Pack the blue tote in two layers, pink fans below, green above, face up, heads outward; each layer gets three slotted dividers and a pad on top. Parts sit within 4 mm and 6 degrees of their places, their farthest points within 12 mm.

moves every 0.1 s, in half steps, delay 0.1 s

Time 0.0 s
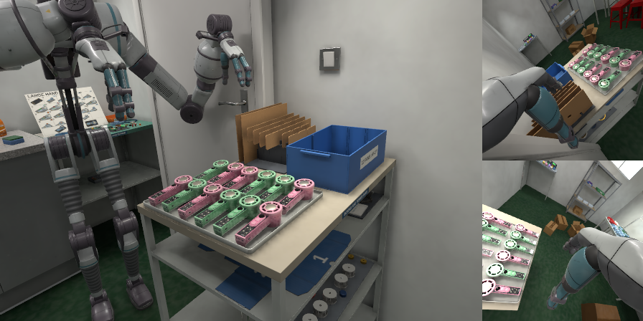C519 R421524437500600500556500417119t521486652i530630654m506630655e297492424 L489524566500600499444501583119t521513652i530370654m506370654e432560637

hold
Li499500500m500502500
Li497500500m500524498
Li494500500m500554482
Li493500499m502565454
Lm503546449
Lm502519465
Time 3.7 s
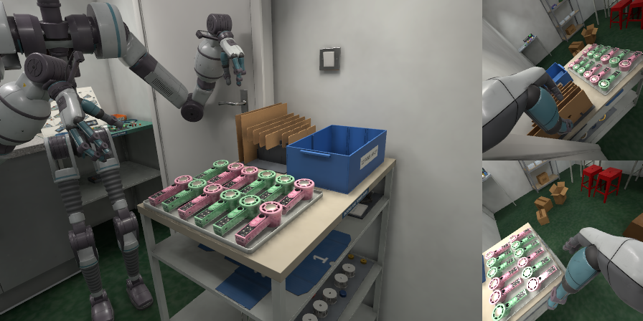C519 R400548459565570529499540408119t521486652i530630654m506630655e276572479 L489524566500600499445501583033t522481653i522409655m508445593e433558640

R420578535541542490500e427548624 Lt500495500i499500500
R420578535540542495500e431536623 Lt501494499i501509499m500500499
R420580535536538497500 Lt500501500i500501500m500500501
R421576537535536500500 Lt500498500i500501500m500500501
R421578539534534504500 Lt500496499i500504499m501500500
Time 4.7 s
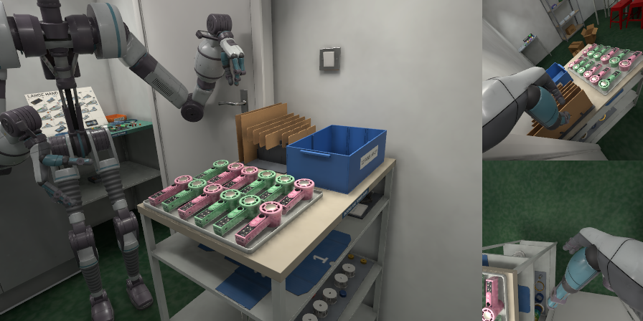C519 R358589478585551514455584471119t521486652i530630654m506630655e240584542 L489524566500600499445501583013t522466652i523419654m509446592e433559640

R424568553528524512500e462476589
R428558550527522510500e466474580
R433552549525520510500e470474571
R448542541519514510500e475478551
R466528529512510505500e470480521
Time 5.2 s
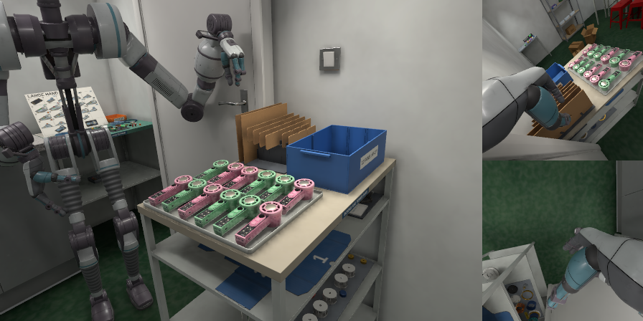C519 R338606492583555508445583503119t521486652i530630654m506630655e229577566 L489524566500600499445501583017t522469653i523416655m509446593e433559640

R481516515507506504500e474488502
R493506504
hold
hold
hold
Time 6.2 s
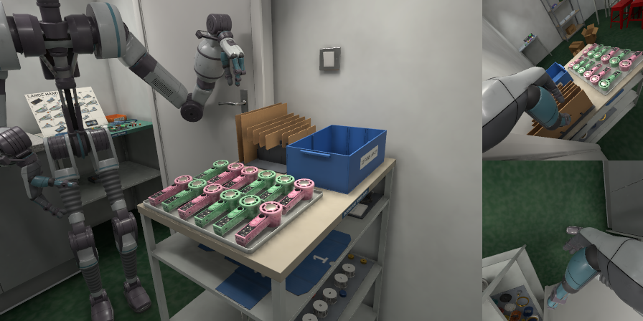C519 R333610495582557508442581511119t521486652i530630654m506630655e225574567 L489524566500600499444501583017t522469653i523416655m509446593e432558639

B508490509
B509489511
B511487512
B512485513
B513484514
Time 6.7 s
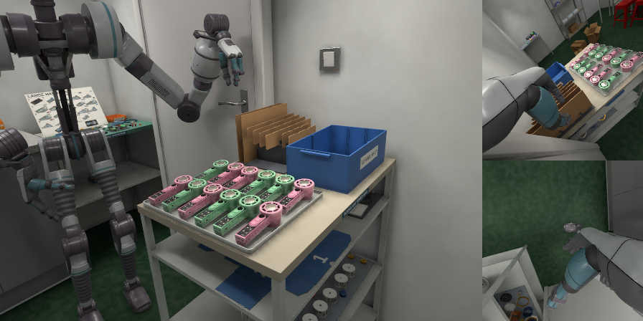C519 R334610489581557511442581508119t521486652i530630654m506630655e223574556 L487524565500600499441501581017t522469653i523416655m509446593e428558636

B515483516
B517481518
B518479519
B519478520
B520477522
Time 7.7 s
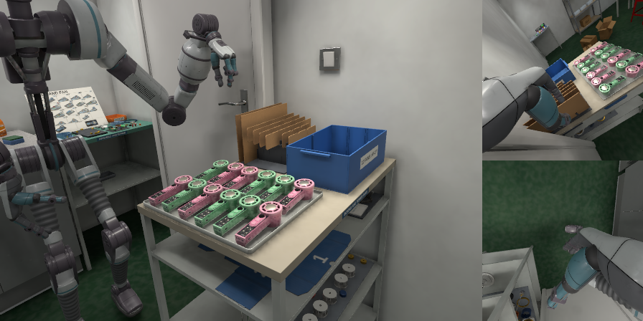C519 R340610462579557523441581500119t521486652i530630654m506630655e220574512 L480524561501600499430501571017t522469653i523416655m509446593e410558622

B527469529
B528468530
B529467530
B529466531
B530465533
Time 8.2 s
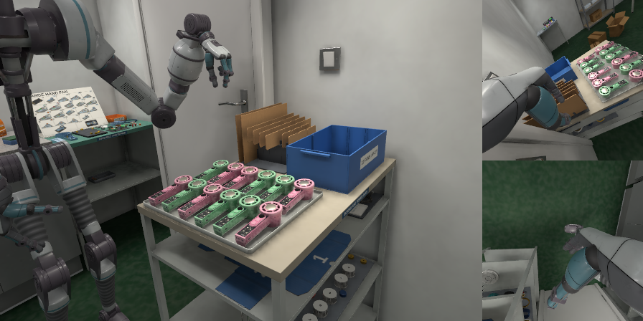C519 R347610444576557532442581493119t521486652i530630654m506630655e223574480 L475524557501600499422501563017t522469653i523416655m509446593e399558611

B531464534
B532464534
B532463534
B533462535
B534462536
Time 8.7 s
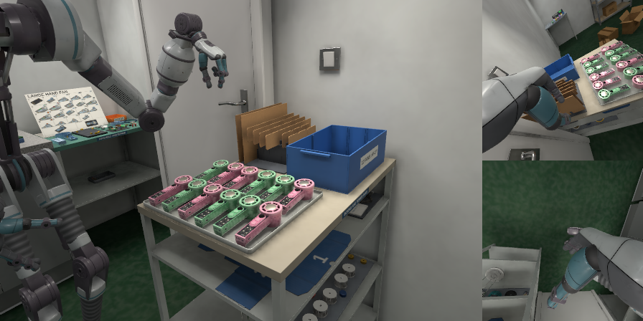C519 R358610423571557541443581486119t521486652i530630654m506630655e230574444 L470524552501600499415501552017t522469653i523416655m509446593e388558596

B534462536
B534461536
B534460537
B535460538
B535460537
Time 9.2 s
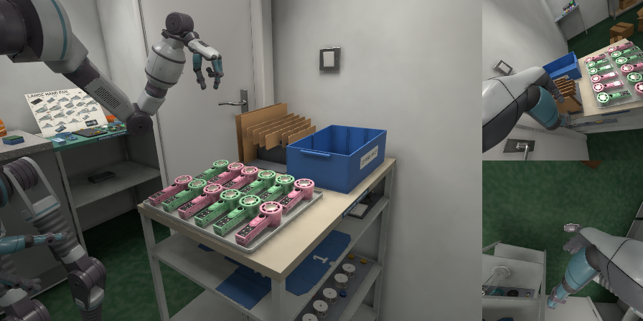C519 R372610403565557550445581478119t521486652i530630654m506630655e242574406 L466524546501600500408501540017t522469653i523416655m509446593e379558578

B535460537
B535460537
B535461538
B535461538
B535460537
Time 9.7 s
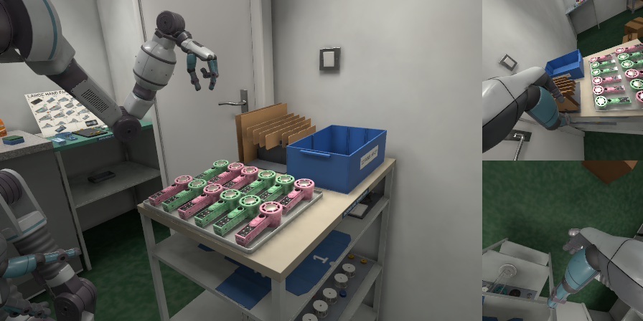C519 R390610385557557559449581471119t521486652i530630654m506630655e261574369 L462524540501600500404501527017t522469653i523416655m509446593e371558559

B535460536
B535461536
B534461537
B533462536
B533463535
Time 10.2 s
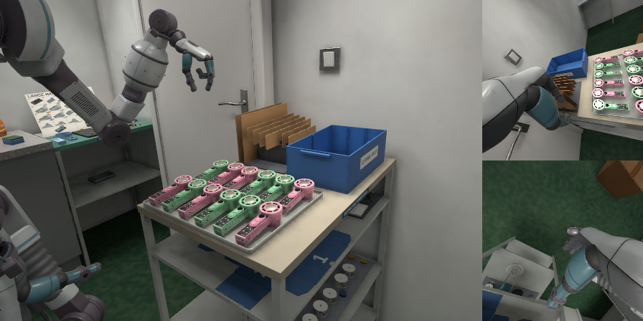C519 R409610369548557566454581464119t521486652i530630654m506630655e284574336 L460524532501600500401501513017t522469653i523416655m509446593e367558539

B532463535
B532463534
B531464533
B530465532
B530466532
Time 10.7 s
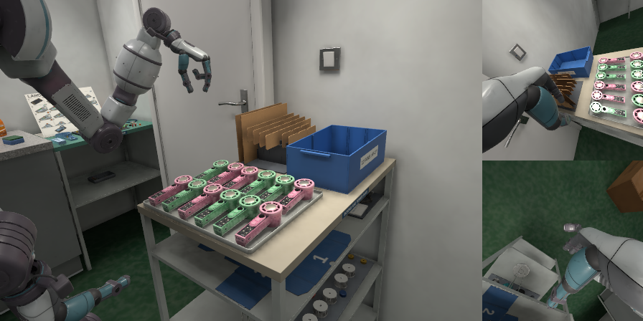C519 R429610357539557572459581458119t521486652i530630654m506630655e309574308 L458523526501600500400501500017t522469653i523416655m509446593e365558520

B529467531
B528468530
B527469529
B526470528
B525471527
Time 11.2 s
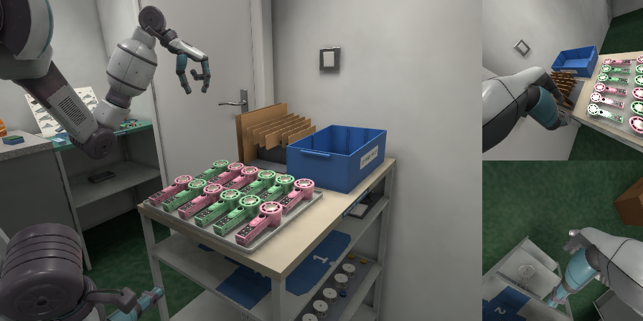C519 R449610349530557576464581454119t521486652i530630654m506630655e335574286 L457524520501600500401501489017t522469653i523416655m509446593e366558503

B524472526
B522474524
B521475523
B520476522
B519478521
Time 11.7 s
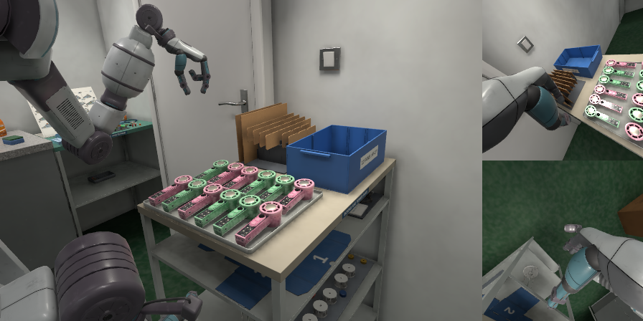C519 R465610344523557579468581450119t521486652i530630654m506630655e358574270 L457524514501600500402501479017t522469653i523416655m509446593e368558490

B518479519
B517481518
B515482516
B513484515
B512485513
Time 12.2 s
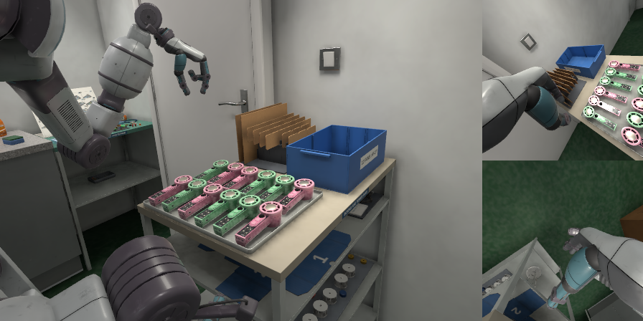C519 R478610341517557580472581448119t521486652i530630654m506630655e376574260 L458524511501600500404501472017t522469653i523416655m509446593e370558480

B511487512
B509489510
B508491509
B507492507
B505494506
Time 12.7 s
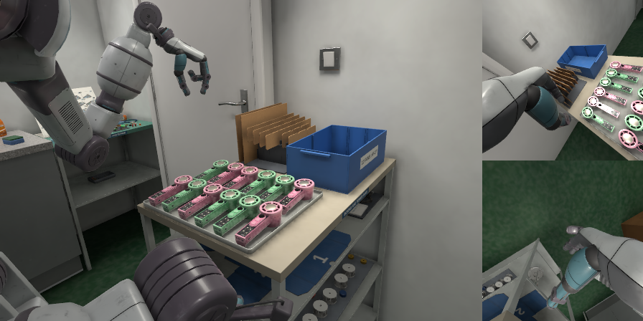C519 R485610340514557581474581447119t521486652i530630654m506630655e387574254 L458524508501600500405501468017t522469653i523416655m509446593e372558474

B503496504
B502497502
hold
B501499501
B501498503
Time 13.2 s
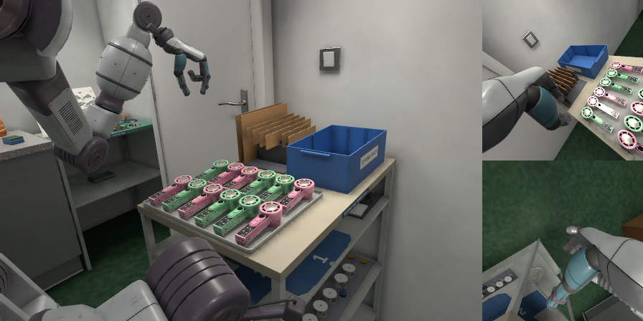C519 R487610339513557581475581447119t521486652i530630654m506630655e390574253 L458524508501600500406501467017t522469653i523416655m509446593e373558472

B502496504
B502495505
B503493507
B504492509
B505490510
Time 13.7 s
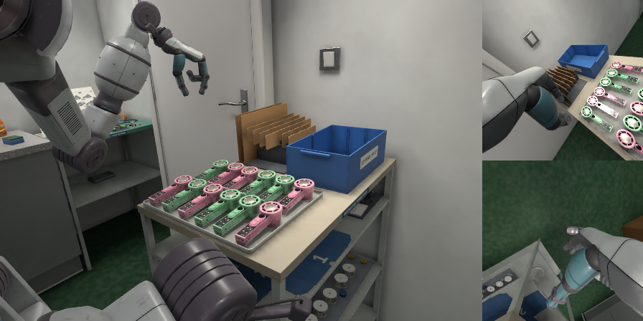C519 R489610339511557581476581446119t521486652i530630654m506630655e393574251 L457524507501600500406501465017t522469653i523416655m509446593e372558469

B505489512
B506488513
B507486515
B507485516
B508484517
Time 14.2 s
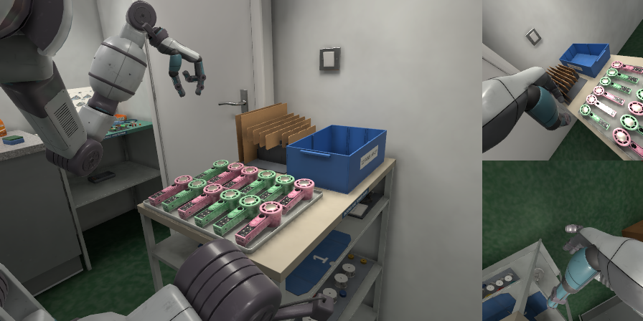C519 R494610338508557582479581445119t521486652i530630654m506630655e403574245 L454524504501600500408501461017t522469653i523416655m509446593e371558463

B508482519
B509481521
B510480522
B511478523
B511477524
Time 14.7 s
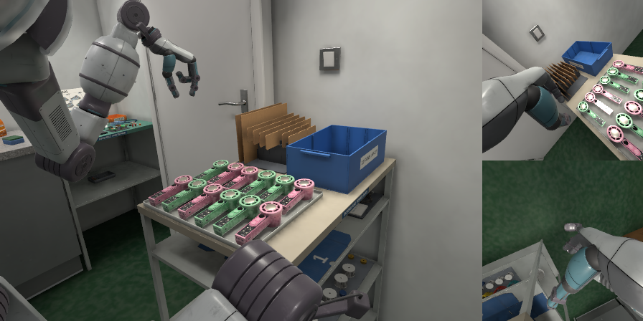C519 R502610337502557582483581444119t521486652i530630654m506630655e418574238 L450524500501600500411501454017t522469653i523416655m509446593e370558452

B511476525
B512475527
B513473528
B514472529
B514472530
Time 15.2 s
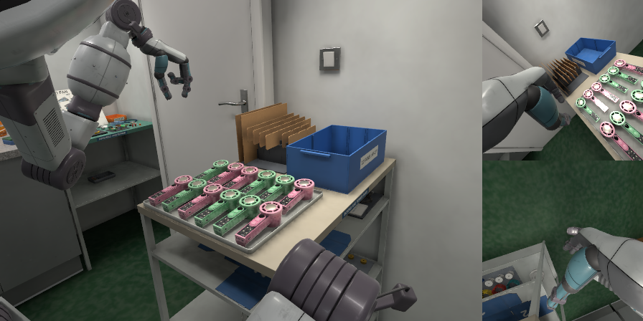C519 R513610336494557582488581442119t521486652i530630654m506630655e439574230 L445524493501600500416501446017t522469653i523416655m509446593e370558438

B515471532
B515469533
B515468533
B516468534
B517467536
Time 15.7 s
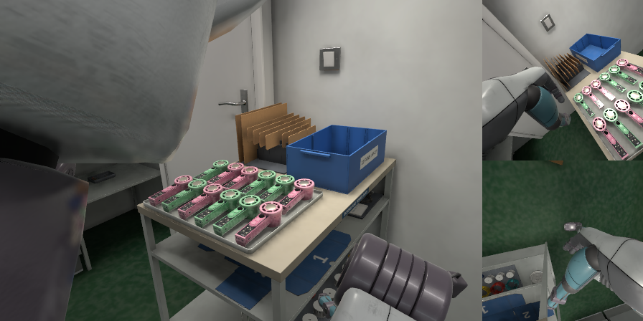C519 R526610337484557580495581441119t521486652i530630654m506630655e466574222 L440524485501600500423501436017t522469653i523416655m509446593e373558421

B517466537
B517465537
B518465538
B518464539
B518463539
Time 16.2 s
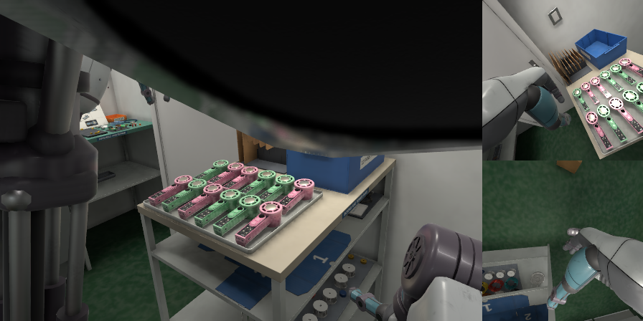C519 R541610340473557577503581441119t521486652i530630654m506630655e497574218 L436524474501600501433501426017t522469653i523416655m509446593e378558402

B519462540
B519462541
B519462541
B520461541
B520461542
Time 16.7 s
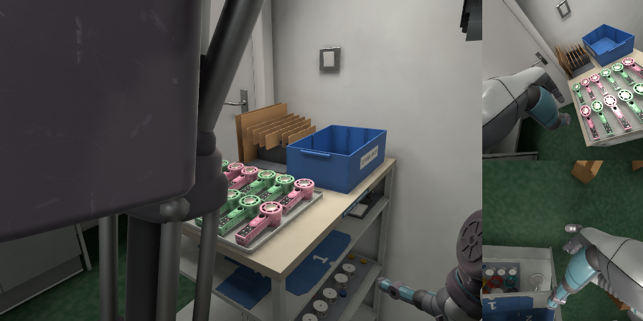C519 R557610346461557572512581442119t521486652i530630654m506630655e532574218 L432524462501600501445501417017t522469653i523416655m509446593e386558382

B520460543
B520460543
B520460543
B521460543
B521459543
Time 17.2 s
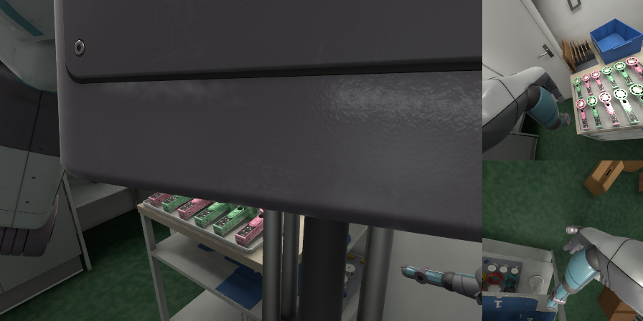C519 R573610354450557565521581445119t521486652i530630654m506630655e569574224 L431523449500600501459501409017t522469653i523416655m509446593e398558362

B521459544
B520459544
B520460544
B520460543
B521460543
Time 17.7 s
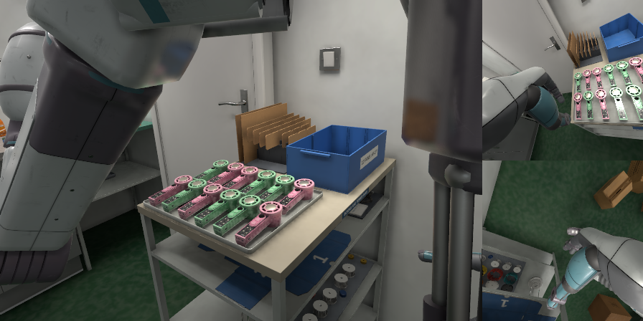C519 R588610365440557556530581449119t521486652i530630654m506630655e605574236 L432523435500600501475501403017t522469653i523416655m509446593e414558344

B521459543
B520459543
B520460543
B520461543
B520461542
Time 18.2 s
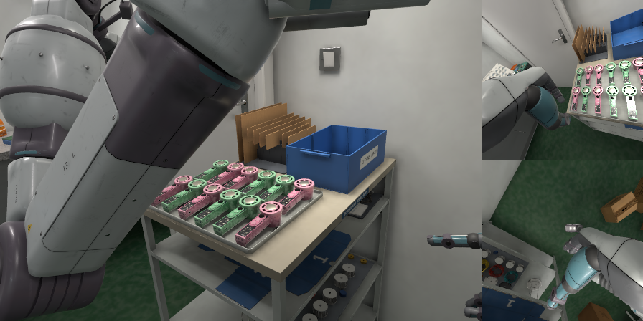C519 R600610378432557545538581455119t521486652i530630654m506630655e638574254 L435523422500600501491501400017t522469653i523416655m509446593e432558330

B520461541
B519462541
B519462541
B519463540
B518463539
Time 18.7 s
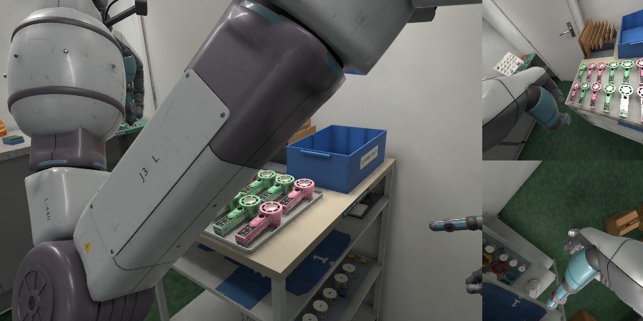C519 R609610393426557534545581462119t521486652i530630654m506630655e667574276 L440524410500600501506501400017t522469653i523416655m509446593e451558318

B518464538
B518465538
B517466537
B517466536
B516467535
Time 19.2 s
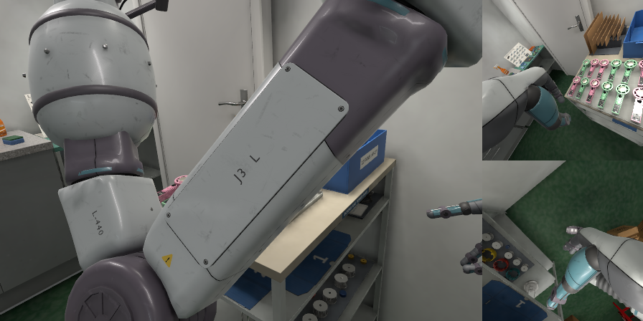C519 R616610408421557523550581468119t521486652i530630654m506630655e690574300 L446524400500600501521501402017t522469653i523416655m509446593e470558311

B516468535
B515469533
B515470532
B514471531
B514472530
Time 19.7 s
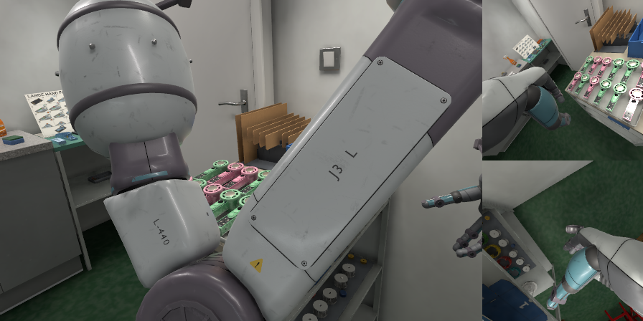C519 R620610421419557513553581475119t521486652i530630654m506630655e707574324 L452524392500600501533501406017t522469653i523416655m509446593e488558306

B513473529
B513474528
B512475527
B512476525
B511477524
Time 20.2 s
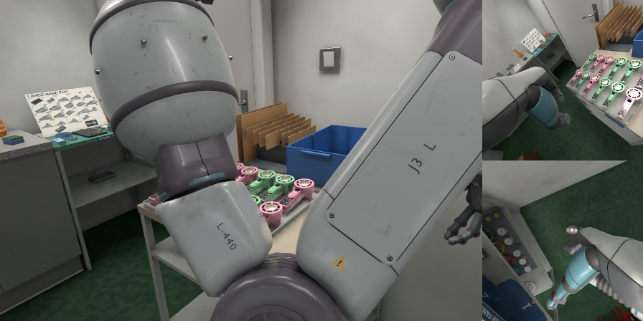C519 R622610433418557504556581481119t521486652i530630654m506630655e719574346 L458524385500600501543501410017t522469653i523416655m509446593e503558304

B510479522
B509480521
B509481520
B509482519
B508484517
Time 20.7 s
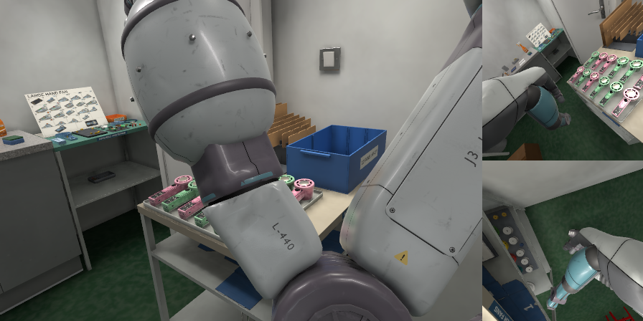C519 R623610442418557497557581486119t521486652i530630654m506630655e727574364 L464524381500600501551501414017t522469653i523416655m509446593e515558304

B507486515
B506487514
B505488513
B505489511
B504491510
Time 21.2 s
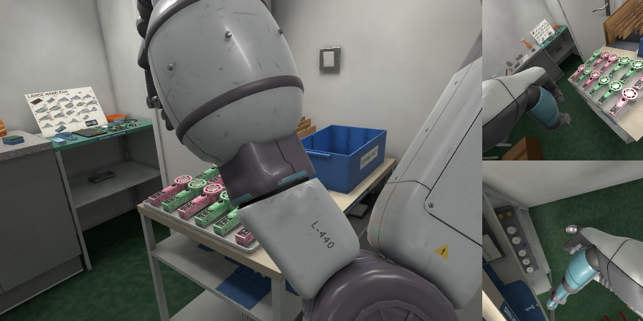C519 R623610448418557492558581489119t521486652i530630654m506630655e731574376 L467524378500600501555501417017t522469653i523416655m509446593e524558304

B504492508
B503494507
B502495505
B501497503
hold
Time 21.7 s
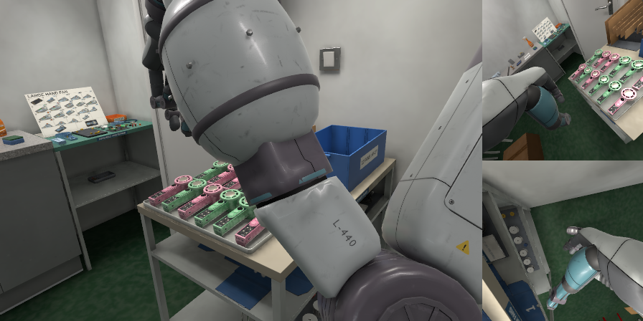C519 R623610452419557490558581491119t521486652i530630654m506630655e733574382 L470524377500600501558501418017t522469653i523416655m509446593e528558305

hold
hold
hold
L501500504500502500500
L503500512499506502500
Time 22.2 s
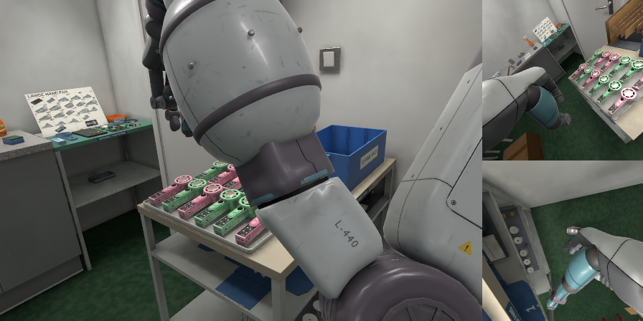C519 R623610452419557490558581491119t521486652i530630654m506630655e733574383 L470524377500600501558501419017t522469653i523416655m509446593e528558305

L503500522497512503500
L505500530495518505500e484492510
L506500535495524505500e483492514
L510500543494528508500e479490515
L512500551492532510500e475486516
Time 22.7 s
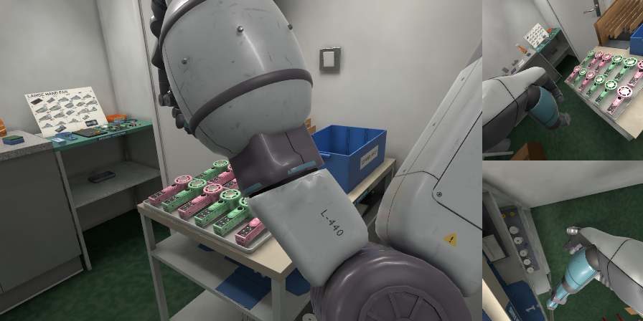C519 R623610452419557490558581491119t521486652i530630654m506630655e734574383 L471524383496600497547499412017t522469653i523416655m509446593e525557306

L513502556492536510500e471484517
L516500560492540510500e469480518
L521506563490546511500e468478520
L524506566489550513500e466476520
L526510568489552513500e464474521
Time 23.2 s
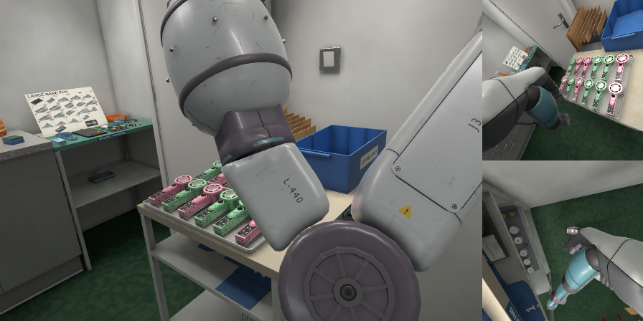C519 R623610452419557490558581491119t521486652i530630654m506630655e733574383 L475524398484598492513494401017t522469653i523416655m509446593e517551311

L528510565489554515500e464470521
L530516565487556513500e464468521
L531518562487558513500e463464519
L532522558487560513500e465464517
L535528551486560511500e466462514
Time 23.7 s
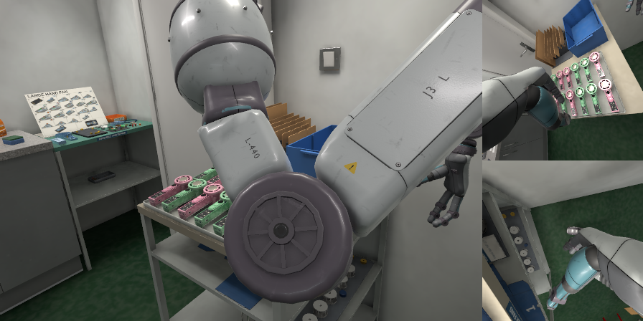C519 R623610452419557490558581491119t521486652i530630654m506630655e733574383 L482527416466594492465479409017t522469653i523416655m509446593e506542316

L534532547486560511500e466460512
L534536541486560510500e468458512
L533540533485560508500e469456507
L528542524487558505500e470454505
L526548516486556503500e474456502
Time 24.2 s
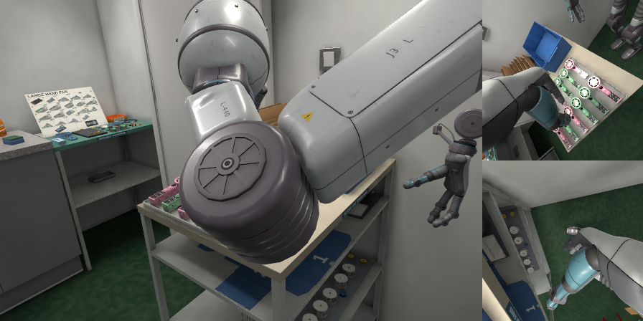C519 R623610452419557490558581491119t521486652i530630654m506630655e733574383 L490536429453588502426462445017t522469653i523416655m509446593e497530320

L525548509486554501500e475454500
L523548501485552499500e477452499
L519554493485548497500e479454497
L515554486487546497500e480456492
L514552480486542495500e484458492
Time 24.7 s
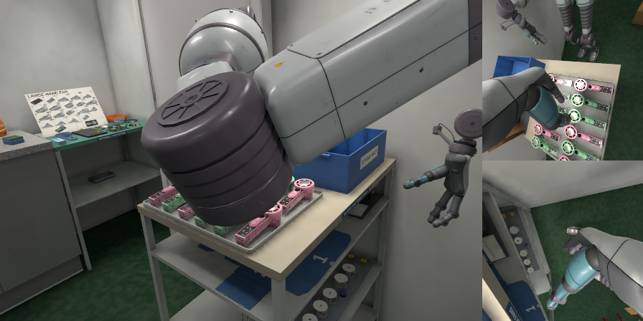C519 R623610452419557490558581491119t521486652i530630654m506630655e733574383 L497550431455588513411455493017t522469653i523416655m509446593e490518320

L510550475488538493500e486460491
L506546472488536493500e487460489
L507548468487534491500e489466490
L505540468489528490500e491466490
L504540466491524490500e495472487
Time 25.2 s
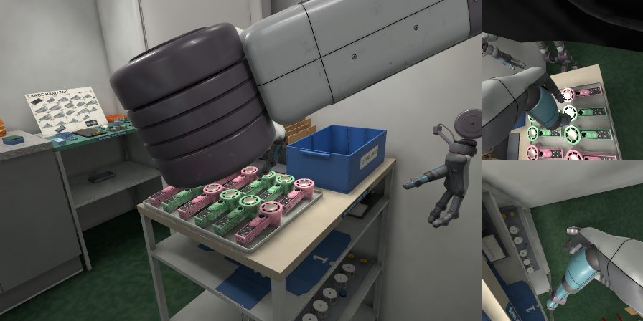C519 R623610452419557490558581491119t521486652i530630654m506630655e734574383 L500564424465592517413461530017t522468653i523416655m509446593e486507318

L504536464492522492500e495474487
L502532467494520491500e495476489
L501528469494516491500e498480490
L502522473494514493500e498482492
L503518477497512495500e498486492
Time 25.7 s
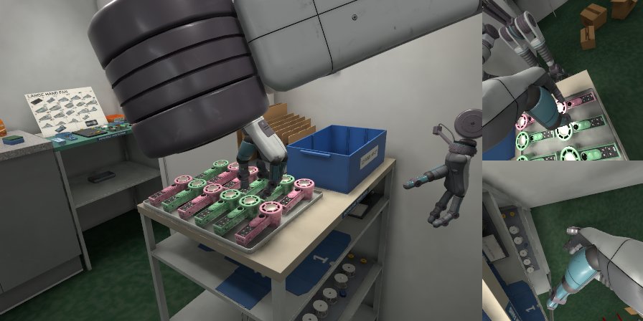C519 R623610452419557490558581491119t521486652i530630654m506630655e734574383 L501574415476596517418471550017t522468653i523416655m509446593e485501314

L502516481497508495500e499490494
L501510485497504497500e499492496
L498506492498504499500
L501506496500502498500
hold
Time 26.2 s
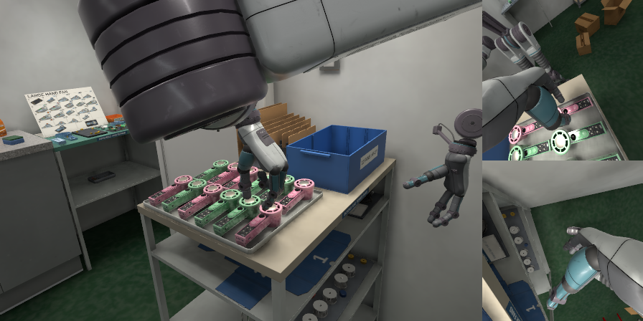C519 R623610452419557490558581491119t521486652i530630654m506630655e734574383 L502578410481597515421476557017t522468653i523416655m509446593e485498313

L500498500
hold
hold
L500512500
L500532502
L500546502
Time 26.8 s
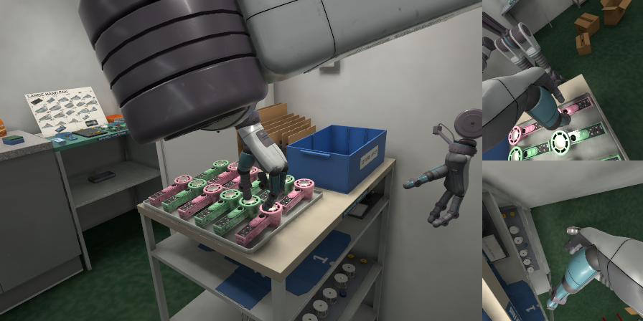C519 R623610452419557490558581491119t521486652i530630654m506630655e734574383 L502578410481597516421476557017t522468653i523416655m509446593e485498313

L500550500
L500546500
L500544500
L500532500
L500514500502500500500
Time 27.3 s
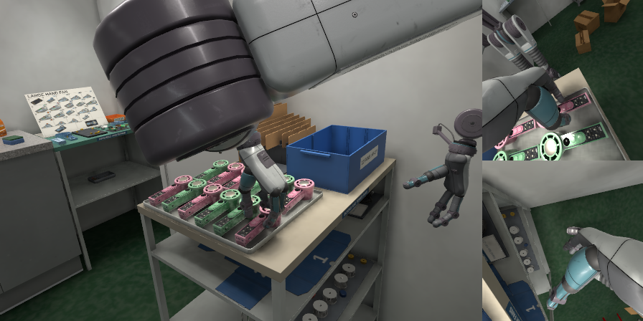C519 R623610452419557490558581491119t521486652i530630654m506630655e733574383 L502591410482597516421476557017t522468653i523416655m509446593e486503315

hold
hold
Lt500498500i500501500
Lt500495500i500505500
Lt500494500i501506500
